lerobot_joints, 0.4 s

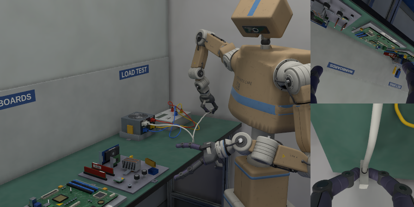R joints 157 65 132 120 -45 -16 157, 8 -634 103, -39 -34 -85, 72 -69 -5, 6, tips 0 -9 145, 0 14 146. L joints -8 15 10 126 -48 -33 -27, 441 215 188, 83 -43 -35, 27 87 -42, 126, tips 0 75 146, 0 -74 147. Torso joints 577. Base. Camera 725 1308 689, -18 -95 -25, -98 19 -2
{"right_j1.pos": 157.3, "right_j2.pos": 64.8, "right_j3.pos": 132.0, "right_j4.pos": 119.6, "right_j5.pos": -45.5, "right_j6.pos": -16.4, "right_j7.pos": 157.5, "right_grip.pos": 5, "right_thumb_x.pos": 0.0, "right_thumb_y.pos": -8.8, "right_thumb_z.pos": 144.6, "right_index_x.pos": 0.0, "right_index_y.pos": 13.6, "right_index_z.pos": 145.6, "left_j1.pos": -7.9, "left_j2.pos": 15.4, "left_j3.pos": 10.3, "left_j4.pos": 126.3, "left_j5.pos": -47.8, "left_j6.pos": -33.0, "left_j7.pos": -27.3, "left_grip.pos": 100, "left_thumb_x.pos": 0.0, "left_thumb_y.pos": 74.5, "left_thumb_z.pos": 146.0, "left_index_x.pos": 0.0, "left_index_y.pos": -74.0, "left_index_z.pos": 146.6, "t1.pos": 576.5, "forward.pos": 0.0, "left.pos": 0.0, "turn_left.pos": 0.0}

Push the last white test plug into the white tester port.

{"right_j1.pos": 150.9, "right_j2.pos": 44.5, "right_j3.pos": 124.4, "right_j4.pos": 115.8, "right_j5.pos": -19.1, "right_j6.pos": 11.7, "right_j7.pos": 123.7, "right_grip.pos": 0, "right_thumb_x.pos": 0.0, "right_thumb_y.pos": 18.1, "right_thumb_z.pos": 128.5, "right_index_x.pos": 0.0, "right_index_y.pos": -27.3, "right_index_z.pos": 117.8, "left_j1.pos": -7.9, "left_j2.pos": 15.3, "left_j3.pos": 10.3, "left_j4.pos": 126.4, "left_j5.pos": -47.8, "left_j6.pos": -33.1, "left_j7.pos": -27.3, "left_grip.pos": 100, "left_thumb_x.pos": 0.0, "left_thumb_y.pos": 74.5, "left_thumb_z.pos": 146.0, "left_index_x.pos": 0.0, "left_index_y.pos": -74.1, "left_index_z.pos": 146.5, "t1.pos": 576.6, "forward.pos": 0.0, "left.pos": 0.1, "turn_left.pos": 0.0}
